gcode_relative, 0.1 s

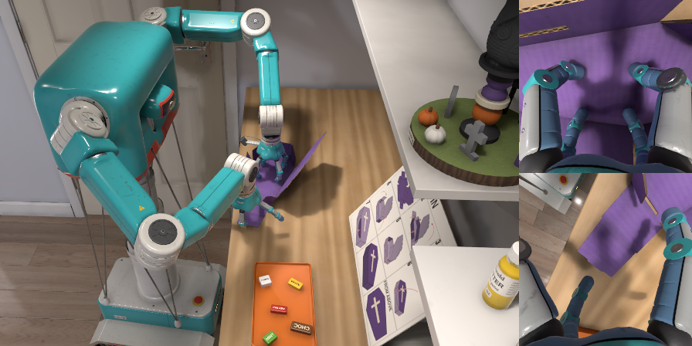R 401 -155 44, 4 23 -97, 99 -14 1, 126, tips 0 -98 105, 77 0 121, 0 96 108, -30 0 123. L 436 69 15, 1 0 -100, -62 78 0, 68, tips 0 42 123, 39 0 123, 0 -40 123, -41 0 123. Base. Camera 558 -1050 998, -10 74 -66, 99 14 1

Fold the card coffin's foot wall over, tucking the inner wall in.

T1 G91 G1 X1.8 Y12.0 Z2.5 A-3.6 B0.1 C0.0 S126.1
T2 G91 G1 X0.2 Y4.6 Z2.9 A0.0 B0.0 C0.0 S69.6
T2 M100 (index) 1.5 0.0 -0.8
T2 M100 (middle) 0.0 -1.2 -0.2
T2 M100 (ring) -1.3 0.0 -0.1
